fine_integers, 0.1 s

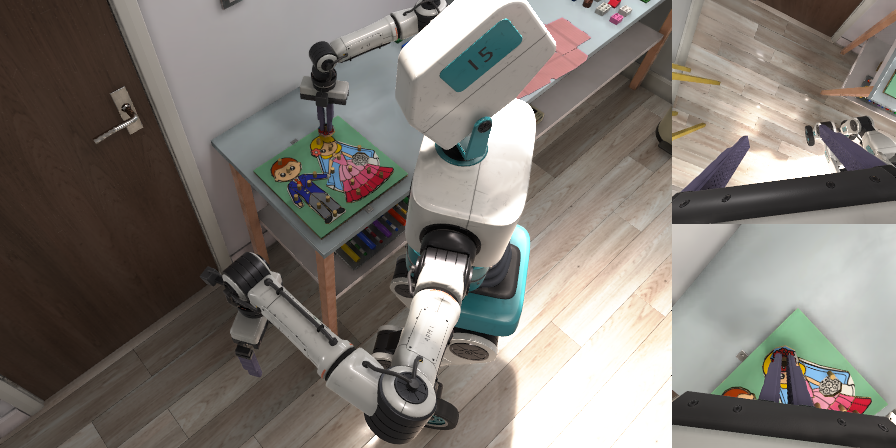R 463 -336 68, 1 0 -100, -100 -8 -1, 10. L 349 404 266, 0 0 -100, 0 -100 0, 128. Base. Camera 84 754 1304, 17 -52 -84, -96 -28 -2
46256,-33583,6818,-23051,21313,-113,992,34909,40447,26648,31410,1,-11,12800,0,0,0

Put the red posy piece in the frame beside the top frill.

40600,-31155,6783,-21526,22893,64,9,34903,40446,26654,31416,2,0,12800,0,2,0
